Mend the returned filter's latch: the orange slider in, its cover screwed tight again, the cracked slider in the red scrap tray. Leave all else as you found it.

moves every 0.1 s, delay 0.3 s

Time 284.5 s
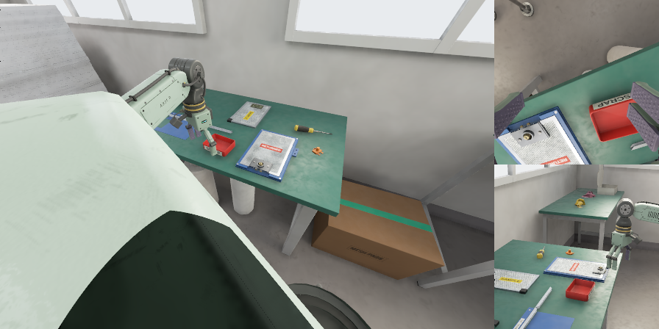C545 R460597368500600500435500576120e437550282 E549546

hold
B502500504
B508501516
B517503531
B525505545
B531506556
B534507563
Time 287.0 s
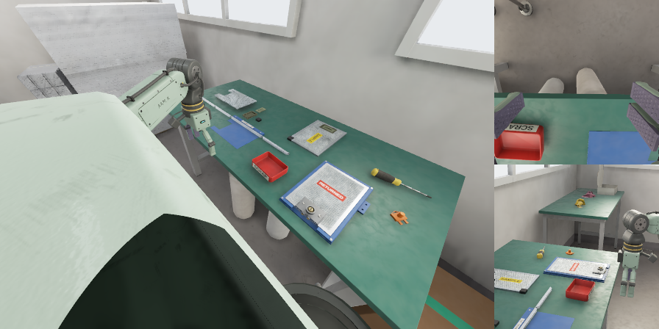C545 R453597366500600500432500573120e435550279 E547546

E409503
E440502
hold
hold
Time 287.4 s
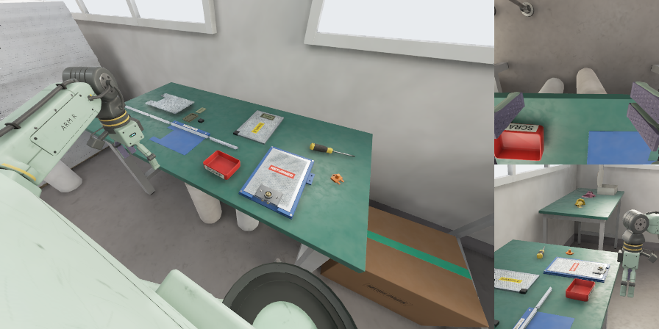C546 R400597335500600500407500538120e420550248 E522547

hold
hold
hold
hold
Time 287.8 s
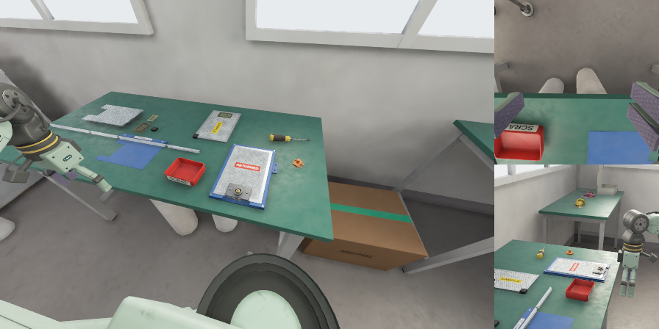C546 R385597319500600500403500523120e418550236 E513547

R511501507500503500460
R523502515500506500460
R537503523500509500460
R547504529500512500460e500496516
R551504532500513500460
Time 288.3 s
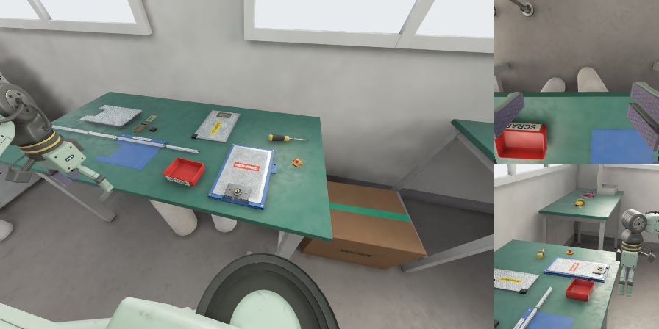C546 R388597321500600500404500526119e418550236 E513547

R551503533500513500460
R552504533500513499460e500500529
R550504532500513499463e502498531
R551504532500513500500e503499534
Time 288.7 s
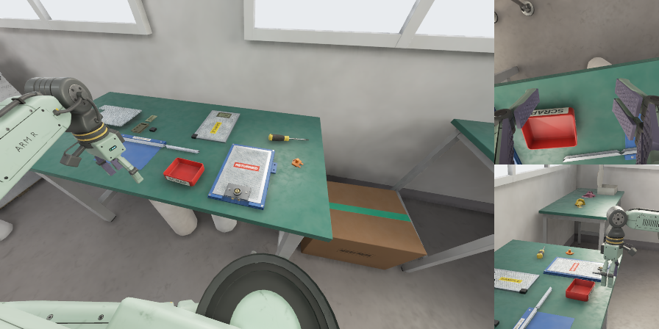C546 R412599335499600500411499545083e417549246 E513547

R551504532500513500500e505499536
R551504533500513499500e507501539
R551504532501513499500e509502540
R551504532501513500500e512501541
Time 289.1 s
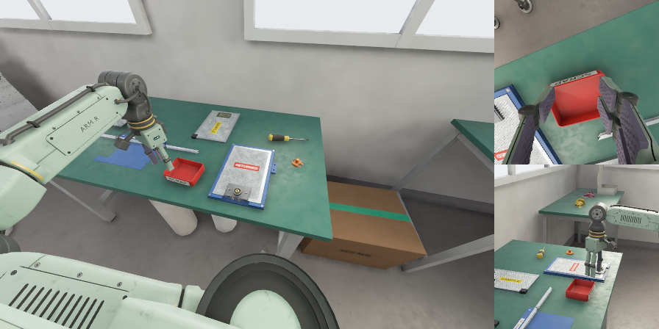C546 R434601350499600500422500562046e419548261 E513547

R551504532500513500500e515502543
R552504533500513500500e519503546
R551505533501513499500e521504544
R552504533501514499500e525504544
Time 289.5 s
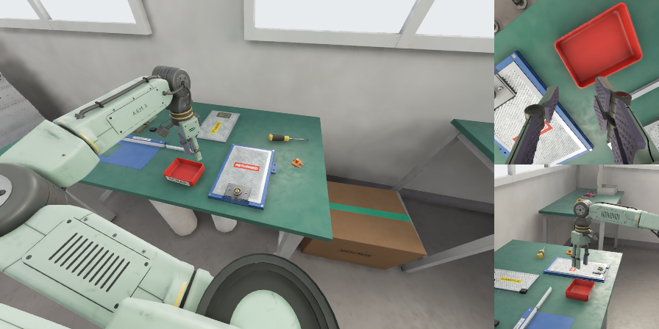C546 R457603364500600499436500577046e425549280 E513547

R552504533501514500500e529503543
R550504532501513500500
R550504532501512500500
R551505532500513500500
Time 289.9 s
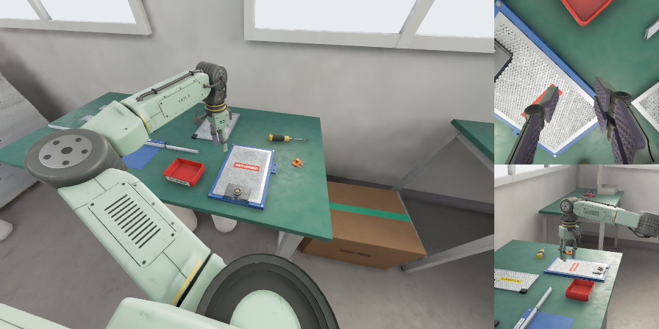C546 R480605378500600500453500588046e436550300 E513547

R552504533501513500500e543505537
R551504533501513500500e546505533
R551504533501513500500e550506530
R551504533501513500500e555509529
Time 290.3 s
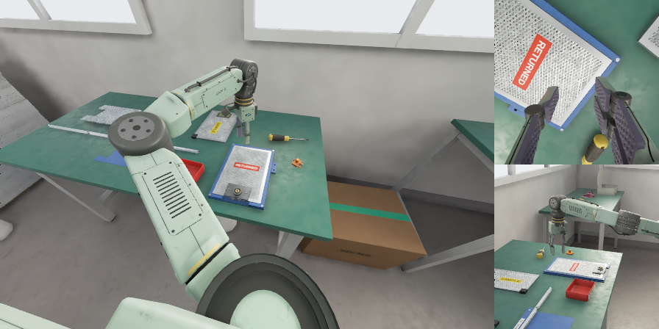C546 R500606390500600499469501595046e448553313 E513547

R549504532501513500500e558509524
R547506530501513500500e561510520
R542509528501512500500e562511515
R526516519501507500500
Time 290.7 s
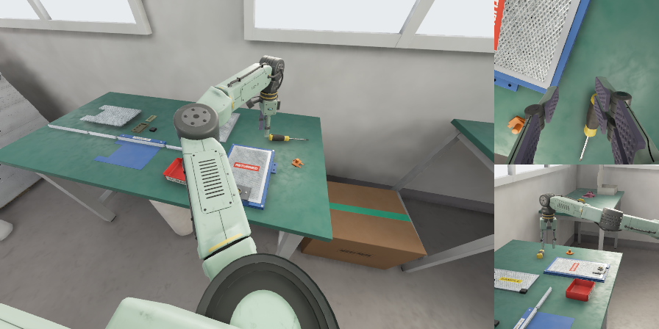C546 R525608406500600499491501600046e478557330 E513547

R511519509
R501513504
hold
hold
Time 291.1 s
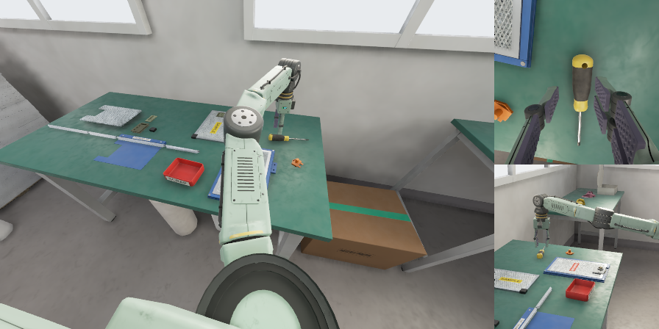C546 R538614414500600499502501600046e497562335 E513547

hold
hold
R501508502500501500500
R502516503500502500500
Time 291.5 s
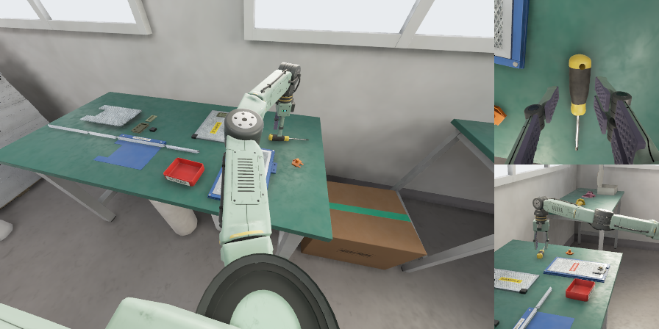C546 R538615414500600500502500600046e497563335 E513547

R502520503
R501520502
R501518501
R500515500
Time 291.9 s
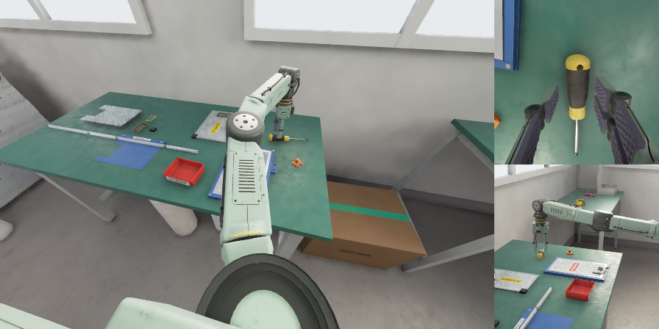C546 R539621415500600500504500600046e498566335 E513547

R500509500
hold
hold
R500499500500501500460
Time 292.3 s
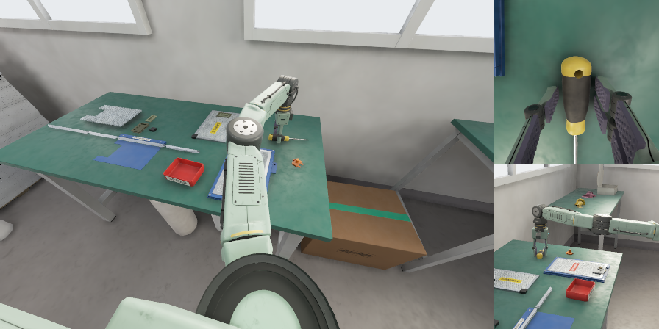C546 R539627416500600500504500600046e497569336 E513547

R500500500500501500460
R500500500500500500460
R500500500500500500461
hold
hold
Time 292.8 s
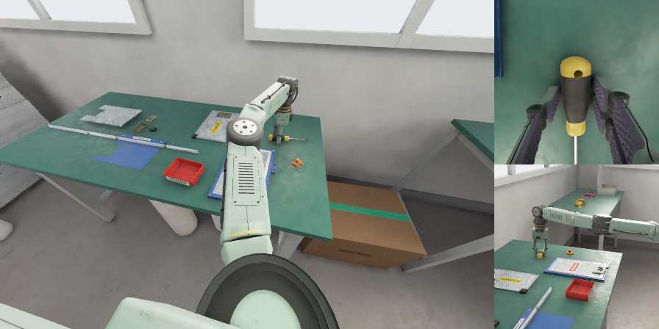C546 R539627416500600500505500600036e497570336 E513547

hold
hold
R500488500e500490498
R499474500
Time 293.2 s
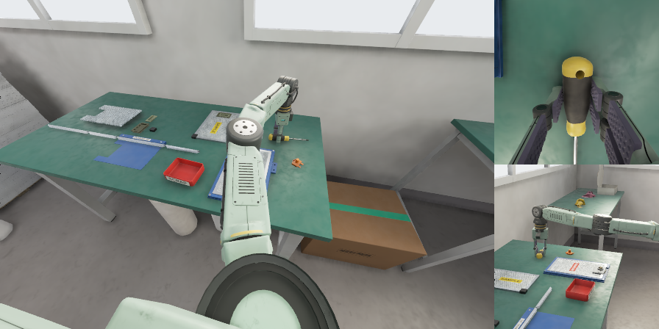C546 R539627416500600500505500600032e497570336 E513547

R497459502
R496454504501502499500
R495464505506513499500
R495478505510525499500
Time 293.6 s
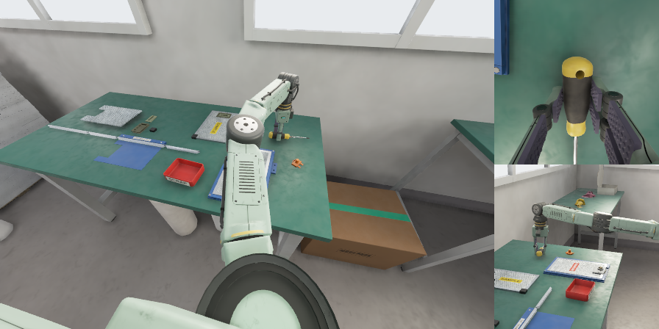C546 R539622416500600500505500600032e498566335 E513547

R494487505513531500500e462489493
R495489506514532501500e463490491
R494490506514533502500e467494492
R494490507515533504500e468496491
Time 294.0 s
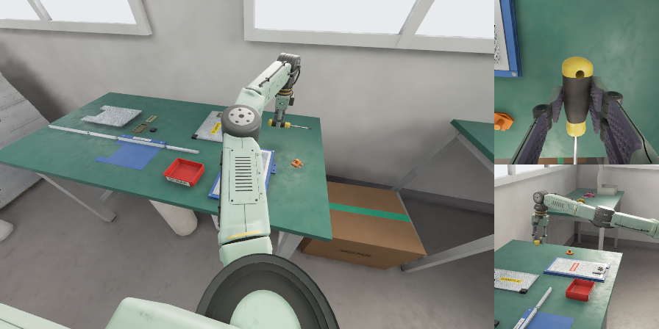C546 R536606418502599510530489595032e489558333 E513547

R492491507515532506500e470497490
R492491507515531507500e473497490
R492491508516531509500
R493491508516531511500
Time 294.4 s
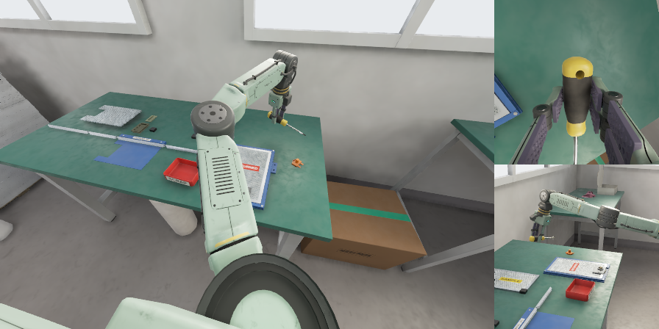C546 R534602420506596528568475569032e478556330 E513547

R493492507516530512500
R493493506517529513500e477500489
R493495505517527515500e479497488
R493498504516524515500
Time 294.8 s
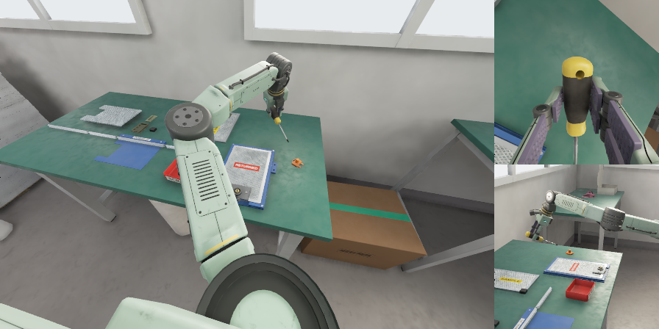C546 R530598424512587548596477517032e465556325 E513547

R494508498510514509500
R494517493
R496516490
R497509489499500500500
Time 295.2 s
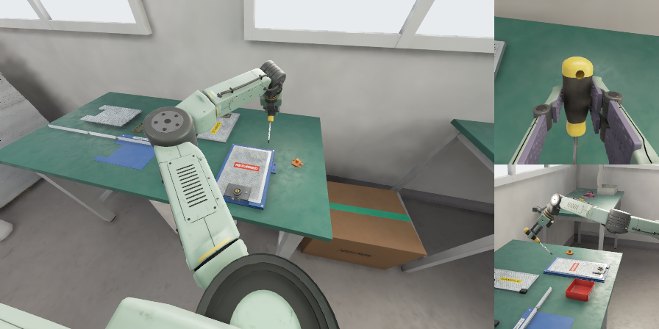C546 R528596426515577562598497480032e458555321 E513547

R498500490496500501500
R497493490492500502500
R497490487488500502500
R497489485486499502500
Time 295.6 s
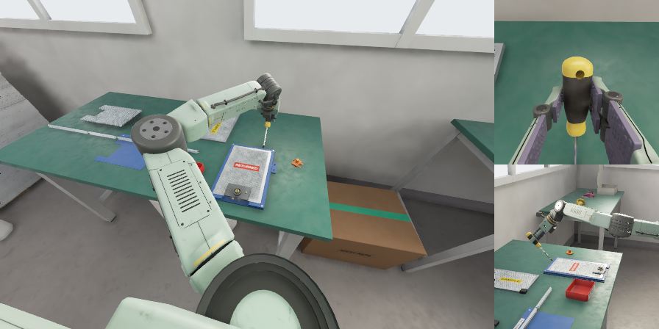C546 R526602422516576564597500475032e453557318 E513547

R497490484486499503500e511486502
R498490483487500503500e511486502
R497491482486500503500e511489503
R496492482486500503500
